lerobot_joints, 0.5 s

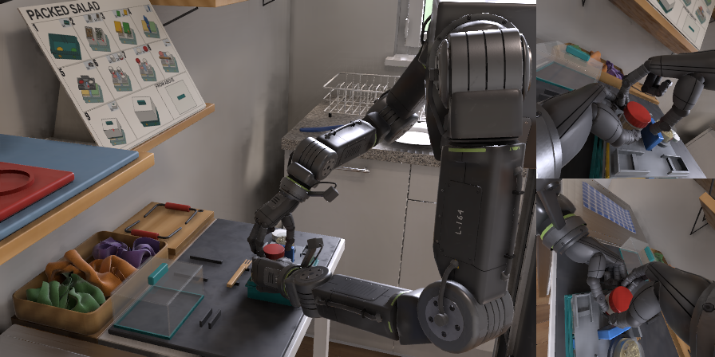R joints 24 39 -65 116 20 -57 31, 390 -59 117, -1 -1 -100, 77 64 -1, 48, tips 12 7 104, 20 68 105, 5 68 105, -8 36 48, -18 35 44. L joints -7 14 -38 88 106 -7 -22, 392 -54 93, 11 -95 -31, -99 -11 0, 21, tips 14 -15 104, 14 -60 106, 5 -38 53, -9 -35 47, -18 -35 43. Torso joints 936. Base. Camera 160 960 684, 22 -90 -37, -97 -23 1
{"right_j1.pos": 24.4, "right_j2.pos": 39.5, "right_j3.pos": -65.3, "right_j4.pos": 116.1, "right_j5.pos": 20.0, "right_j6.pos": -57.4, "right_j7.pos": 30.9, "right_grip.pos": 60, "right_thumb_x.pos": 11.9, "right_thumb_y.pos": 7.3, "right_thumb_z.pos": 104.4, "right_index_x.pos": 19.7, "right_index_y.pos": 68.2, "right_index_z.pos": 105.4, "right_middle_x.pos": 5.1, "right_middle_y.pos": 67.7, "right_middle_z.pos": 105.2, "right_ring_x.pos": -8.4, "right_ring_y.pos": 35.7, "right_ring_z.pos": 48.1, "right_little_x.pos": -18.4, "right_little_y.pos": 34.6, "right_little_z.pos": 43.8, "left_j1.pos": -6.8, "left_j2.pos": 14.2, "left_j3.pos": -37.8, "left_j4.pos": 88.4, "left_j5.pos": 106.0, "left_j6.pos": -7.4, "left_j7.pos": -21.7, "left_grip.pos": 26, "left_thumb_x.pos": 13.9, "left_thumb_y.pos": -14.8, "left_thumb_z.pos": 104.1, "left_index_x.pos": 14.2, "left_index_y.pos": -59.6, "left_index_z.pos": 105.5, "left_middle_x.pos": 5.2, "left_middle_y.pos": -37.6, "left_middle_z.pos": 52.6, "left_ring_x.pos": -8.8, "left_ring_y.pos": -35.3, "left_ring_z.pos": 47.1, "left_little_x.pos": -18.2, "left_little_y.pos": -35.3, "left_little_z.pos": 42.8, "t1.pos": 936.1, "forward.pos": 0.0, "left.pos": 0.0, "turn_left.pos": 0.0}

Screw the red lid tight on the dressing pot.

{"right_j1.pos": 49.7, "right_j2.pos": 38.4, "right_j3.pos": -82.6, "right_j4.pos": 96.1, "right_j5.pos": 89.8, "right_j6.pos": -53.6, "right_j7.pos": -61.9, "right_grip.pos": 63, "right_thumb_x.pos": 12.9, "right_thumb_y.pos": 8.0, "right_thumb_z.pos": 104.4, "right_index_x.pos": 19.7, "right_index_y.pos": 71.2, "right_index_z.pos": 105.3, "right_middle_x.pos": 5.1, "right_middle_y.pos": 72.0, "right_middle_z.pos": 105.2, "right_ring_x.pos": -8.4, "right_ring_y.pos": 33.9, "right_ring_z.pos": 54.9, "right_little_x.pos": -18.4, "right_little_y.pos": 32.7, "right_little_z.pos": 48.2, "left_j1.pos": -6.8, "left_j2.pos": 14.3, "left_j3.pos": -37.9, "left_j4.pos": 88.5, "left_j5.pos": 106.0, "left_j6.pos": -7.4, "left_j7.pos": -21.7, "left_grip.pos": 7, "left_thumb_x.pos": 16.1, "left_thumb_y.pos": -36.5, "left_thumb_z.pos": 98.5, "left_index_x.pos": 15.9, "left_index_y.pos": -39.3, "left_index_z.pos": 99.3, "left_middle_x.pos": 5.2, "left_middle_y.pos": -37.7, "left_middle_z.pos": 52.5, "left_ring_x.pos": -8.5, "left_ring_y.pos": -35.0, "left_ring_z.pos": 47.2, "left_little_x.pos": -17.7, "left_little_y.pos": -34.8, "left_little_z.pos": 43.2, "t1.pos": 936.1, "forward.pos": 0.0, "left.pos": -0.1, "turn_left.pos": 0.0}
